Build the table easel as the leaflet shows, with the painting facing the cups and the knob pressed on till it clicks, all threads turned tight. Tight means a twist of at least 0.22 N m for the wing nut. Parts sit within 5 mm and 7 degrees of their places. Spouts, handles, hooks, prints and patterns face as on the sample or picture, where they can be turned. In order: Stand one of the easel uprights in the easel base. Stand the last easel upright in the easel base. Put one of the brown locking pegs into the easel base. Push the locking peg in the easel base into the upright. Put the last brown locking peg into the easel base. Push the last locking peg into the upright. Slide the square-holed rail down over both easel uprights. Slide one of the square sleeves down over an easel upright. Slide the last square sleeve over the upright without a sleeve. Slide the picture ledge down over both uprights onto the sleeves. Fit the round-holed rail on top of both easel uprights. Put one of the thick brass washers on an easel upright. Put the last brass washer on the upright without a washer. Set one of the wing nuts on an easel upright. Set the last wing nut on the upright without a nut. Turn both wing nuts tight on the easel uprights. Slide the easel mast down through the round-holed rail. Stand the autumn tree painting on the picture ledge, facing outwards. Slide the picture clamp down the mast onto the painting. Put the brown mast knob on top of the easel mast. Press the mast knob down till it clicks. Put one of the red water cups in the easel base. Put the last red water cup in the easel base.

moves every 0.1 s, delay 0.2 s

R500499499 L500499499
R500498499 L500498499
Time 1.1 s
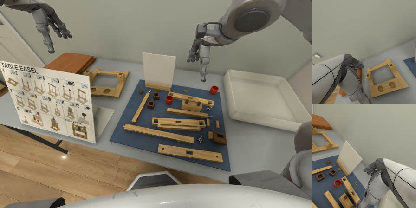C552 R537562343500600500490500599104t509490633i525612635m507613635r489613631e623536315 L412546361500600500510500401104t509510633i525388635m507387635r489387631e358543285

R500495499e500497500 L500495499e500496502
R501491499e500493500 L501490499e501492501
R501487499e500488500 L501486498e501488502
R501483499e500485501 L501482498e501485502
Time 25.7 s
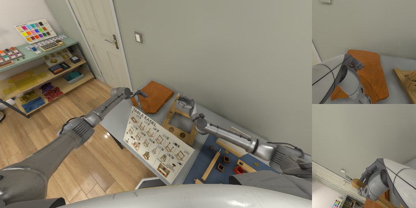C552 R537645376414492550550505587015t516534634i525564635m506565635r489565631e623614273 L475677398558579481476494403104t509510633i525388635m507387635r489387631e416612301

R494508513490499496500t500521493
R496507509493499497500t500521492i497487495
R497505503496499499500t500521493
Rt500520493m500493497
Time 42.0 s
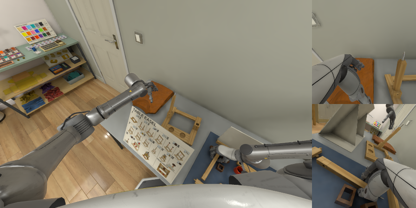C552 R595698296493599493428500570017t515531635i525565636m507565636r489565632e648567270 L496652391538591485480492402104t509510633i525388635m506387635r489387631e416609304

R500499499t502519495i498489497m499497498r500497499
R500492499t503525492i498487496m499495497r500496499
R499481500503498501500t503524492
R496468503511491501500t502523492i498486495m500493497
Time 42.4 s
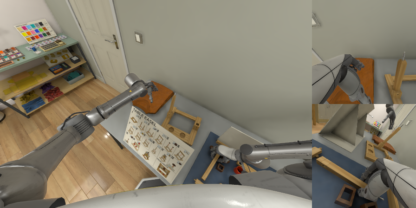C552 R595697296493599493428500570015t516533634i525564636m506564636r489564632e648566270 L496652391538591485480492402104t509510633i525388635m506387635r489387631e416609304

R494459507518484501500t502523493
R492453514523481501500t502523493r500496499
R489450520525479500500t502523492m500494497
R485450526525479500500t502523492
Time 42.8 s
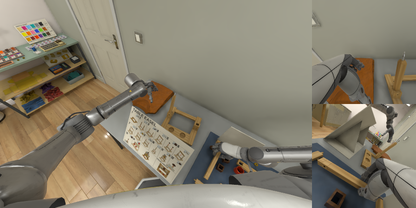C552 R594682301492599513416486553015t516533634i525564636m506564636r488564632e651556261 L496651391538591485480492402104t509510633i525388635m506387635r489387631e416609304

R484452531524479501500t502523492
R485454534523478502500t502523492
R486456535523477502500t502523492
R486459536523477502500t502523492
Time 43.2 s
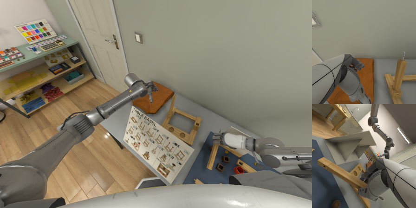C552 R589663313485590540406474522015t516533634i525564636m507564635r488563632e652549259 L496652391538591485480492402104t509510633i525388635m506387635r489387631e416609304

R487462537523477503500t502523492
R487466538522477504500t502523492
R488471538521476504500t502523492
R489477537521476504500t502523492
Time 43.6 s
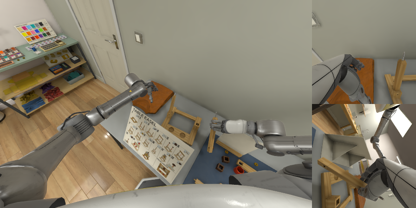C552 R583646329466574558406471481015t516533634i525564636m507564635r488564632e651545262 L496652391538591485480492402104t509510633i525388635m506387635r489387631e416609304

R490482536521477505500t502523492
R490489534521477505500t502523492
R490498530521477505500t502523493e484533538
R491509523521478506500t501523493
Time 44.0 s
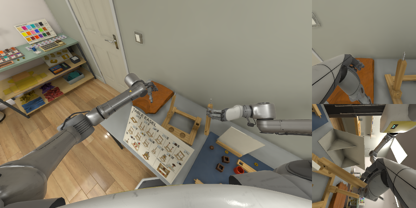C552 R577636347437549561424479438015t516533634i525564636m507564635r488564632e648555275 L496652391538591485480492402104t509510633i525388635m506387635r489387631e416609304

R493518517519480505500t501523493
R495522508515485503500t501523492
R496518502510490502500t501523492
R497510498t501523492
